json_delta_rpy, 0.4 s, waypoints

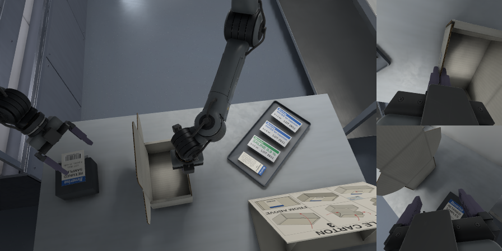R 459 -143 1063, 27 58 -77, 91 -41 0, 94. L 411 172 919, 0 0 -100, 28 -96 0, 7. Base. Camera 691 207 1792, -45 -5 -89, -12 99 0

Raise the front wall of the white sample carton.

{"right": {"position": {"x": 0.1, "y": -0.3, "z": -0.6}, "rotation": {"roll": -0.2, "pitch": -0.2, "yaw": 0.2}}, "left": {"position": {"x": -24.3, "y": -13.9, "z": 0.0}, "rotation": {"roll": 0.0, "pitch": 0.0, "yaw": 24.8}, "grip": 0.00}, "base": {"forward": 0.0, "left": 0.2, "turn_left": 0.0}}
